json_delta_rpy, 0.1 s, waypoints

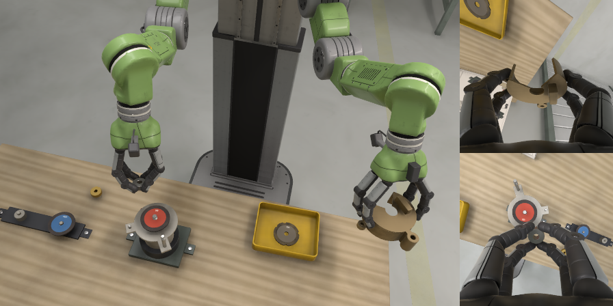R 541 -121 191, 33 5 -94, 40 -91 9, 4, tips 19 -10 146, 18 10 146, -18 7 146, -18 -9 146. L 483 377 197, 34 15 -93, -43 90 -1, 80, tips 18 49 146, 18 -47 147, -18 -47 146, -18 49 147. Base. Camera 941 148 859, -61 -13 -78, -25 97 3

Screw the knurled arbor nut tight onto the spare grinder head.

{"right": {"position": {"x": 33.5, "y": 35.9, "z": -8.6}, "rotation": {"roll": -3.2, "pitch": 17.0, "yaw": 7.5}, "grip": 0.01, "thumb": {"thumb_x": -0.4, "thumb_y": 3.2, "thumb_z": -1.5}, "index": {"index_x": 0.0, "index_y": -4.0, "index_z": -1.6}, "middle": {"middle_x": 0.0, "middle_y": -4.5, "middle_z": -2.1}, "ring": {"ring_x": 0.0, "ring_y": 3.4, "ring_z": -1.4}}, "left": {"position": {"x": 1.1, "y": 0.5, "z": -0.2}, "grip": 0.52, "thumb": {"thumb_x": -0.7, "thumb_y": -30.9, "thumb_z": -5.0}, "index": {"index_x": 5.0, "index_y": 50.0, "index_z": -14.0}, "middle": {"middle_x": 5.0, "middle_y": 50.0, "middle_z": -14.0}, "ring": {"ring_x": 5.0, "ring_y": -53.0, "ring_z": -15.0}}, "base": {"forward": 0.4, "left": 0.6, "turn_left": 0.0}}
